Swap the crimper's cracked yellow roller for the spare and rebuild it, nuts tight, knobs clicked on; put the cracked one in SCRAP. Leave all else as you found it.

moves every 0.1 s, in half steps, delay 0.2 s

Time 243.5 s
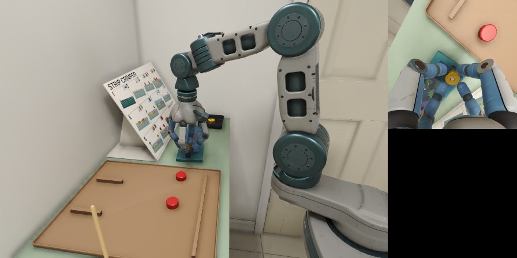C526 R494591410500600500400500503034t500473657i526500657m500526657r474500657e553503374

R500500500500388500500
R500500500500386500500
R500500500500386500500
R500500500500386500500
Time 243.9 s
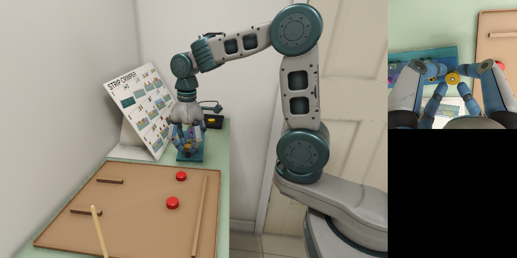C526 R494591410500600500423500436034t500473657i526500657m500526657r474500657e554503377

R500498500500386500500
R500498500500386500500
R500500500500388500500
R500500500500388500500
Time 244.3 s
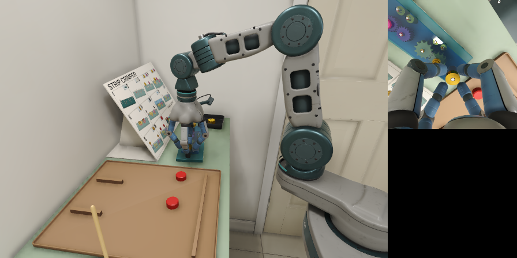C526 R494591410500600500497500400034t500473657i526500657m500526657r474500657e556503380

R500500500500394500500
R500500500499432502500
R500500500499474502500
hold
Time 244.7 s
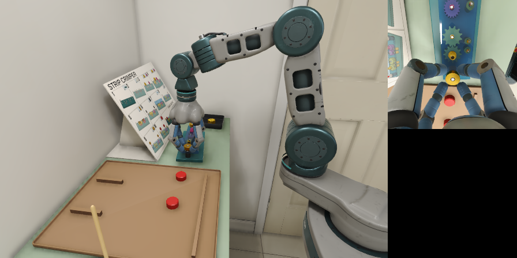C526 R494591410500600500575500434034t500473657i526500657m500526657r474500657e557504383

hold
hold
R500500500500504500500t500504500i496500500m500496500r504500500
R500500500500506500500
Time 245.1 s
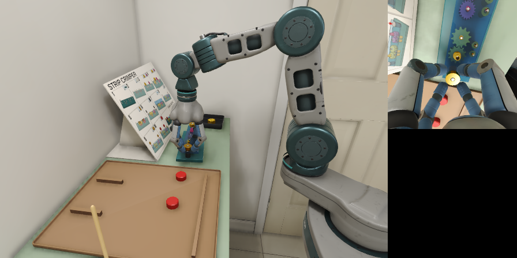C526 R494591410500600500578500438034t500473657i526500657m500526657r474500657e558504383

R500500500500506500500t500504500r504500500
R500500500500514500500t500504500i496500500m500496500r504500500
R500500500500546500500t500502499i497500499m500497499r503500499
R500500500500580500500t500507496i488500494m500488494r512500494
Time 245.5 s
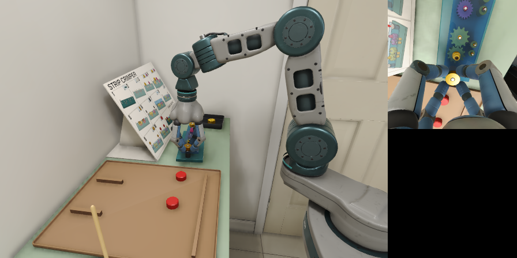C526 R494591410500600500576500435027t500477657i523500657m500523657r477500657e558504383

R500502500500602500500t500514492i478500487m500477487r523500487
R500502500500610500500t500517491i473500484m500472484r528500484
R500500500500614500500r526500484
R498500499498614499500t500515492m500474485
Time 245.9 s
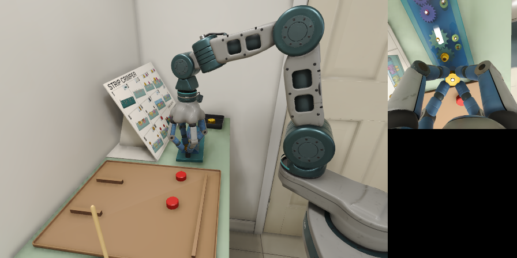C526 R494591410499600500515500401022t500480656i520500656m500521656r480500656e556503380

R498500499498614499500
R498500499501614498500
R499500497501614498500r525500485
R498502499500614500500
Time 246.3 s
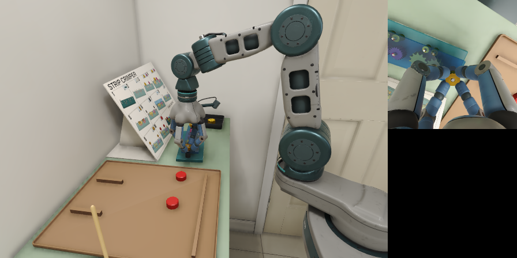C526 R494592410500600500436500423022t500481655i521500656m500521656r480500656e554503377

R498502499500612500500
R498502499500612500500
R498502499500614500500
R498502499500614500500
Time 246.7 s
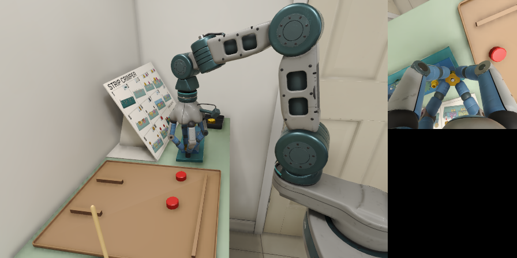C526 R495592410500600500400500495021t500481655i520500656m500521656r480500656e553503374

R497502501500614500500
R497502501500614500500
R497502501500614500500
R497502501500614500500
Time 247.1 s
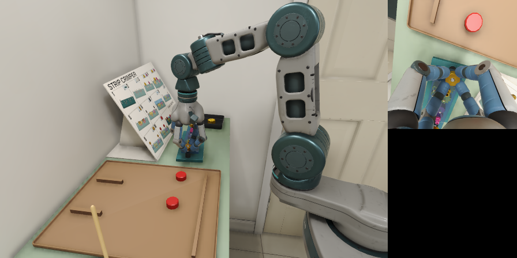C526 R495592410499600500430500571021t500481655i520500656m500521656r480500656e550503370

R499502502500614500500
R499502502500614500500
R499502502500614500500
R499502502500614500500
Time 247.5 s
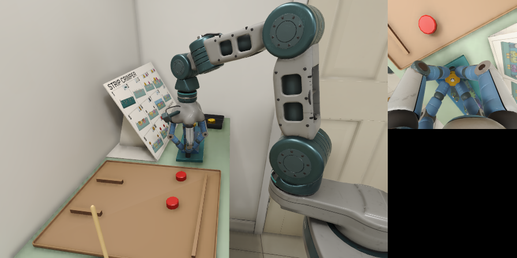C526 R494592410500600500495500600021t500481655i520500656m500521656r480500656e549503368

R499502502500614500500
R499502502500614500500
R499502502500614500500
R500500500500614500500
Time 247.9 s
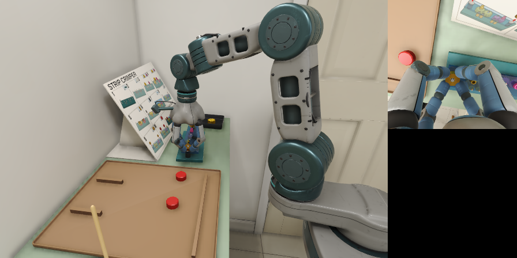C526 R494592410500600500578500563021t500481655i520500656m500521656r480500656e546503365

R500500500500614500500
R500500500500608500500
R500500500500570500500
hold
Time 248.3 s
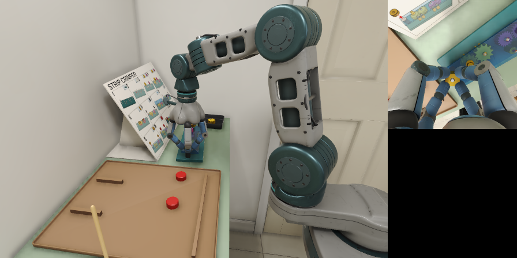C526 R494592410500600500599500487020t500481655i519500656m500520656r481500656e544504362

hold
Rt500513493m500475485
hold
R500500500500498500500
R500500500500488500500
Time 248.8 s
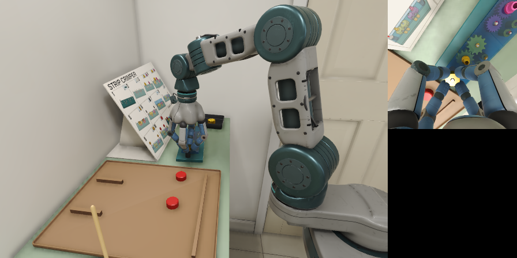C526 R494592410500600500597500476020t500481655i519500656m500520656r481500656e544504362

R500500500500484500500t500507497i487500493m500487493r513500493
R500500500500490500500t500500501i499500500m500501500r499500500
Rt500498500i502500500m500502500r498500500
Rt500496500i504500500m500504500r496500500
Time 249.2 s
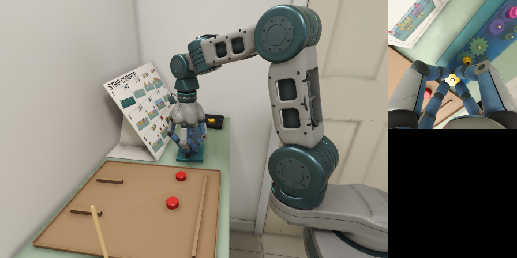C526 R494592410500600500599500484020t500481655i519500656m500520656r480500656e544504362

hold
hold
Rt500497501i504500501m500503501r497500501
Rt500496501i504500501m500503501r496500501
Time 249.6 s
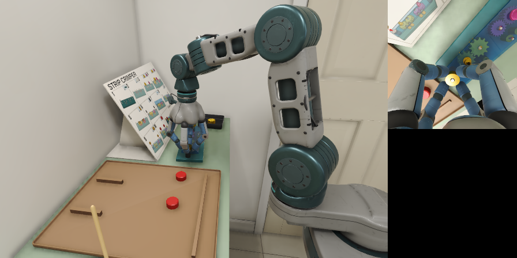C526 R494592410500600500599500485029t500477656i524500656m500524656r476500656e544504362

R500494500t500496501i504500501m500504501r496500501
R500484500t500497501i503500501m500503501
R500472500
R500466500500498500500t500494501i506500501m500506501r494500501
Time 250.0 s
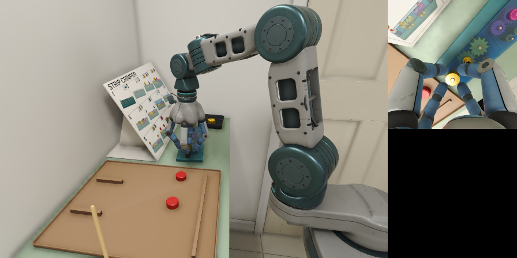C526 R494590410500600500599500485036t500472657i527500657m500528657r472500657e544504362

R499468494500488500500m500505500
R498476487500472500500
R496486476500448500500m500502500r498500500e512494496
R493496465500424500500
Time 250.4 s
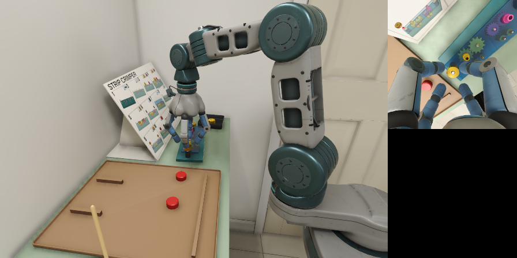C526 R494584409499600500600501491046t500467658i532500658m500532658r468500658e545503361

R493500458500406500500
R493500451498396499500
R493502451498392499500
R492508453500392500500
